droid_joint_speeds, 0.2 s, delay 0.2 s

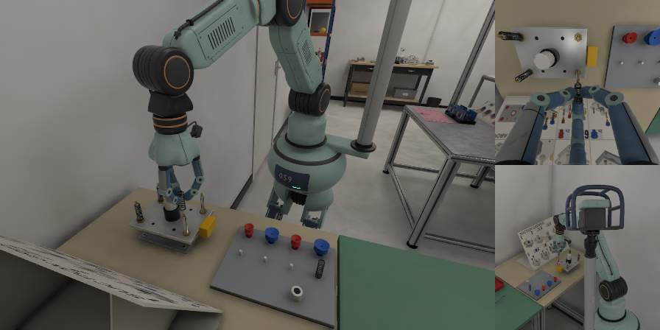R joints 6 31 78 1 63 -81, 564 -55 165, 1 0 -100, 26 96 0, 8, tips 0 -11 146, 11 6 146, -10 7 145. Torso joints 278. Base. Camera 839 289 469, -74 -47 -48, -55 84 2

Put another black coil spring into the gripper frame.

[0.02, -0.01, 0.09, 0.03, -0.11, -0.03, 1.00, 0.000, 0.000, 0.000, 0.000, 0.000, 0.000, 0.000, 0.000, 0.000, 0.000, 0.000, 0.000, 0.00]
